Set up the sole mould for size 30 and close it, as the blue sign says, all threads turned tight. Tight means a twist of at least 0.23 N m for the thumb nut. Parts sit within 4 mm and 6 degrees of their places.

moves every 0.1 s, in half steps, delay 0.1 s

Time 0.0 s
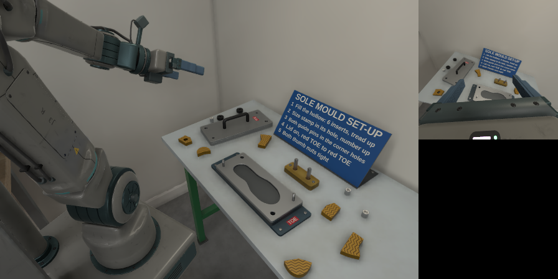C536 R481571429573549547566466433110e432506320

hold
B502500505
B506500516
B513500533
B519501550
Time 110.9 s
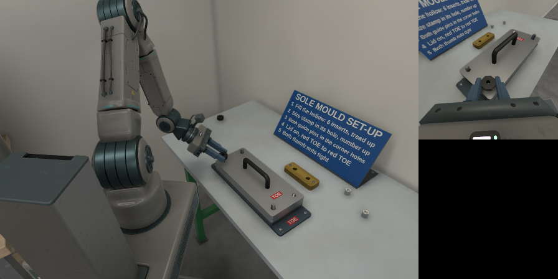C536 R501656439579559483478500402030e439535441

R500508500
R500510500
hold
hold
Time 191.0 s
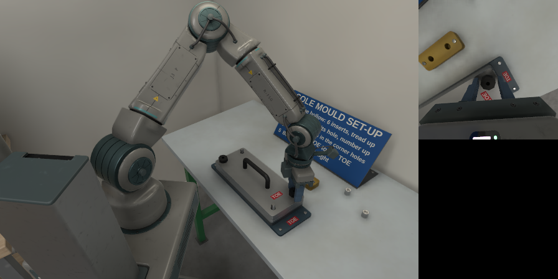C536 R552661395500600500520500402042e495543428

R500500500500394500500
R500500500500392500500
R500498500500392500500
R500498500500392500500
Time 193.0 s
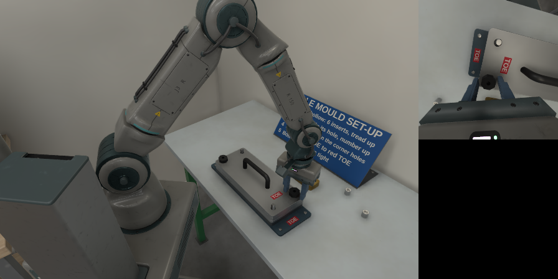C536 R552661394500600500417500556042e505528386

R500500500500436500500
R500500500500476500500
hold
R498500501500502500484
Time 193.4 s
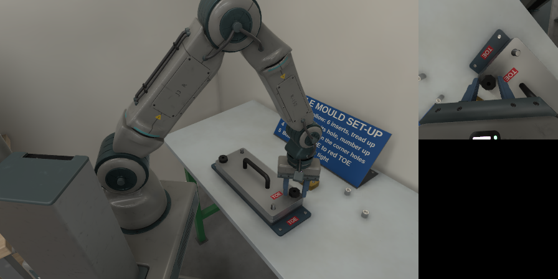C536 R552661394500600499402500520042e506528381

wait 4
R500500500500500500495
hold
hold
R500500500500542500500
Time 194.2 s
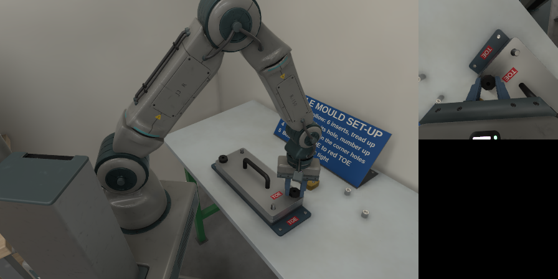C536 R552661394500600499402500521030e506528381

R500500500500586500500
R500500500500606500500
R502500499500608500500
R502500499500608500500
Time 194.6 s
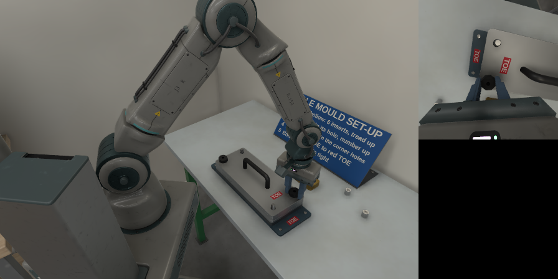C536 R552661394499600500431500572030e505528386

R502500499500608500500
R502500499500608500500
R502500499500606500500
R502500499500606500500
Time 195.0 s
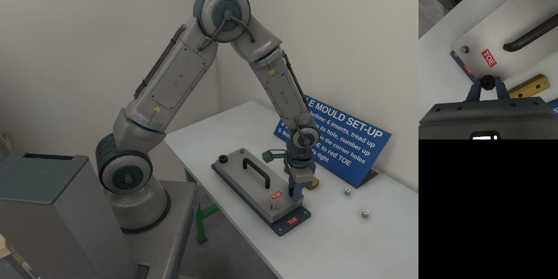C536 R552661395499600500502500600030e503529394

R502500499500608500500
R502500499500608500500
R503500497500608500500
R501500497500606500500
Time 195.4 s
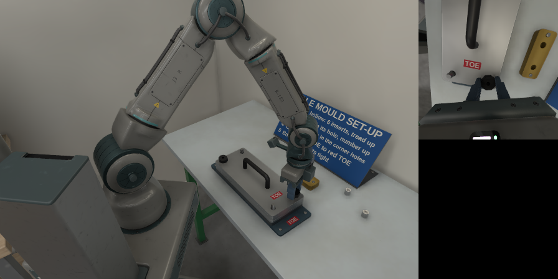C536 R552661395499600501572500569030e501530402

R501500497500606500500
R501500497500608500500
R501500497500608500500
R501500497498608501500
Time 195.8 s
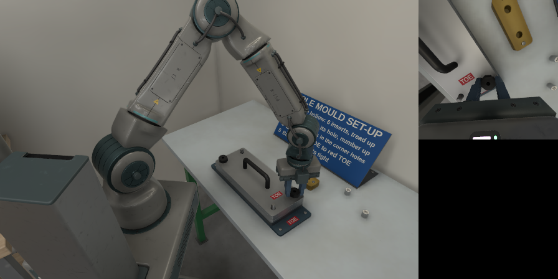C536 R552661395500600501600500499031e499533411

R500500500500484500500
hold
hold
hold
